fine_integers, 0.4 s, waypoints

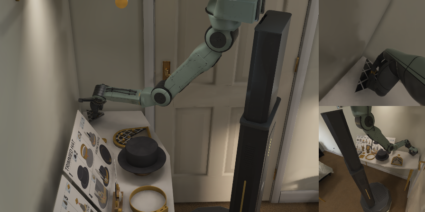R 775 -59 39, 14 1 -99, 54 -84 7, 0, tips 23 42 128, 26 68 130, 8 52 80, -13 50 72. Base. Camera -351 1535 1307, 35 -77 -53, -91 -42 0
77481,-5859,3867,29716,8900,2158,0,2258,4155,12789,2552,6767,13017,836,5244,7995,-1336,4952,7171,0,0,0

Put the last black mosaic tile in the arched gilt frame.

77472,-5871,8152,29722,8897,2156,0,2341,4872,12440,2603,6054,12607,835,5292,7704,-1336,5074,6820,29,0,6
